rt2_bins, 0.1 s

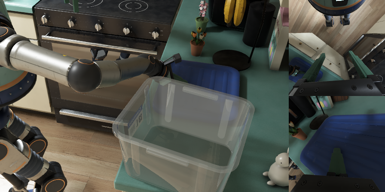R 622 -391 35, 78 -1 -63, -33 -86 -40, 0. L 346 -33 270, 0 0 -100, 0 100 0, 80. Camera -68 -1200 807, 42 66 -62, 85 -52 2

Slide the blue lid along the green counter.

0 125 132 128 128 128 128 255 128 128 128 128 128 128 0
